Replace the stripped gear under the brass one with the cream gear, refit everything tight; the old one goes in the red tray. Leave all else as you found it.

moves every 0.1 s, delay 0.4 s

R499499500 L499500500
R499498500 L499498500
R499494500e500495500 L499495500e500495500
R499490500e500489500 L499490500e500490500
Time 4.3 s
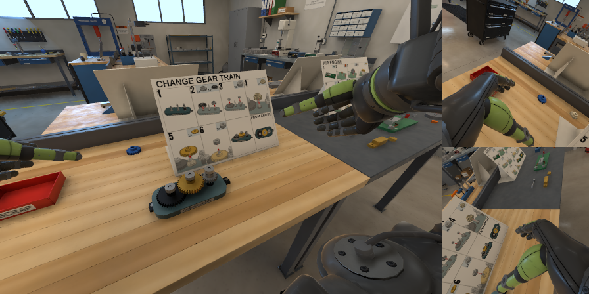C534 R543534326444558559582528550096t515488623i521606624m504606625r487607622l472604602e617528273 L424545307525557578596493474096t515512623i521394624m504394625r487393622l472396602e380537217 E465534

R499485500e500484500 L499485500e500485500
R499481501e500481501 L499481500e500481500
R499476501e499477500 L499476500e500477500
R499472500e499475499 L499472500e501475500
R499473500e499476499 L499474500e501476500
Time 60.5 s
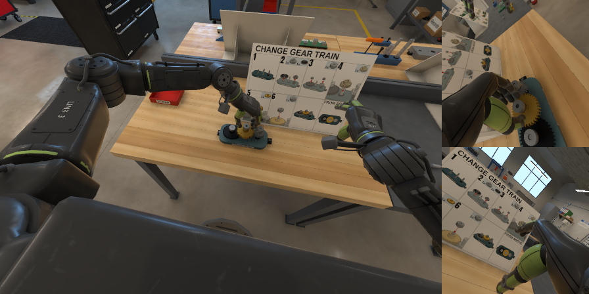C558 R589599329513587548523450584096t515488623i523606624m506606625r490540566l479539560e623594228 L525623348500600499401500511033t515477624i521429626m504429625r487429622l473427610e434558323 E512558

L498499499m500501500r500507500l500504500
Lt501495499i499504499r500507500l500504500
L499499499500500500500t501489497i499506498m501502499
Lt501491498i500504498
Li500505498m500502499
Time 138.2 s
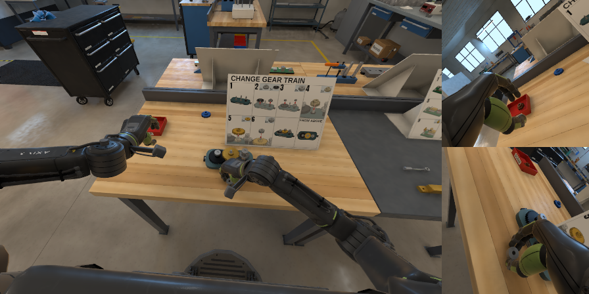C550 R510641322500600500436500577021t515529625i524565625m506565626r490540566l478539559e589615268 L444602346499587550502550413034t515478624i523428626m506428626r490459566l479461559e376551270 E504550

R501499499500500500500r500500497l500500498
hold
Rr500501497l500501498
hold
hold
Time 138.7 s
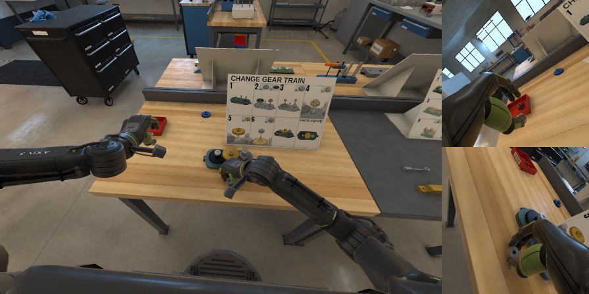C550 R510641322500600500437500577018t515531624i524564625m507564625r490540561l479540555e589615268 L444602345499587550502550413034t515478624i523428626m506428626r490459566l479461559e376551270 E504550

R500486499r499501499l500501498
R500472499
R501463500500499500500e499488519
R501460501500498500500r500501499e499485522
R501461511500494500500
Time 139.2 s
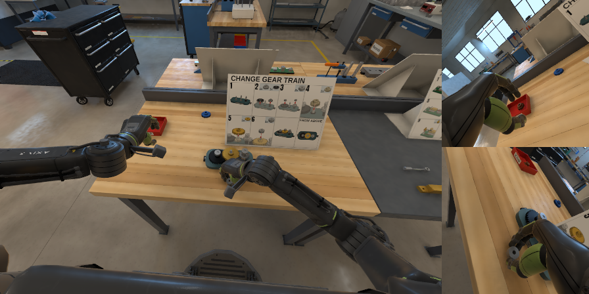C550 R510641322500600500436500577018t515530624i524564625m507564625r491541557l479541552e589615268 L444602345499587550502550413034t515478624i523428626m506428626r490459566l479461559e376551270 E504550

R502467521500490500500
R503480530500486500500
R503492535500484500500
R503498538500483500500
R503500536501484501500
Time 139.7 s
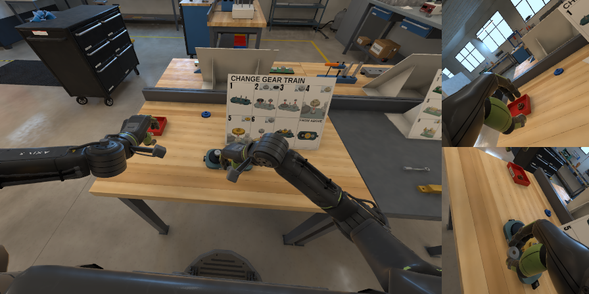C550 R510622326500600500432500573018t515530624i524564625m507564625r490543556l478542551e588609278 L444602346499587550502550413034t515478624i523428626m506428626r490459566l479461559e376551270 E504550

R502502528501487501500
R502503519501491500500
R502501509501495500500
R501500502
R501499499
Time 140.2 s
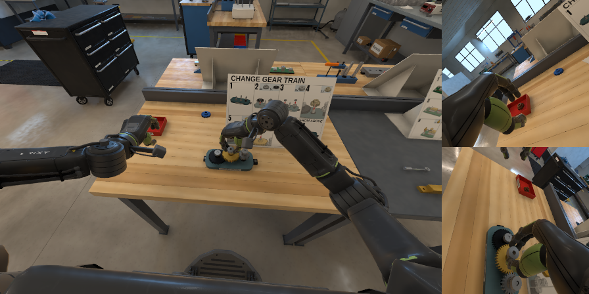C550 R510619343500600500415500552018t515530624i524564625m507564625r490543556l478542550e586599288 L444602345499587550502550413034t515478624i523428626m506428626r490459566l479461559e376551270 E504550

hold
hold
hold
R502499498
R503500497
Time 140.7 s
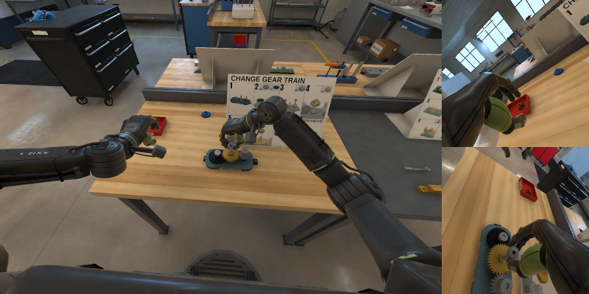C550 R510620348500600500410500544018t515530624i524564625m507564625r490543556l478542550e584597291 L444602345499587550502550413034t515478624i523428626m506428626r490459566l479461559e376551270 E504550

R504501497
hold
R501501499
R500502499
R501503499
R501503499
R501504499
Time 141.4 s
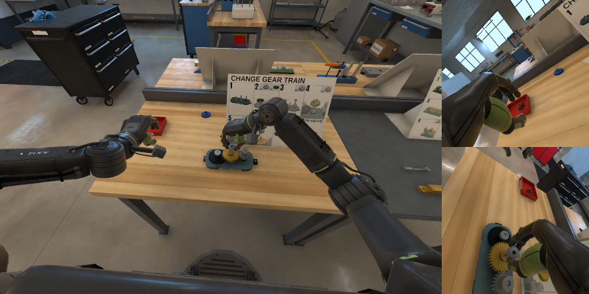C550 R511621348500600500410500544018t515530624i524564625m507564625r490543556l478542550e585598290 L444602345499587550502550413034t515478624i523428626m506428626r490459566l479461559e376551270 E504550

R501504498
R501503499
R501502499
R501503499
R501504499
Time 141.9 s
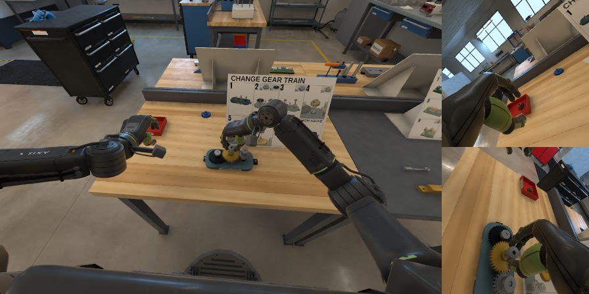C550 R511623348500600500410500544018t515530624i524564625m507564625r490543556l478542550e585598289 L444602345499587550502550413034t515478624i523428626m506428626r490459566l479461559e376551270 E504550

R501502499
hold
hold
Re504494503
Re512484506
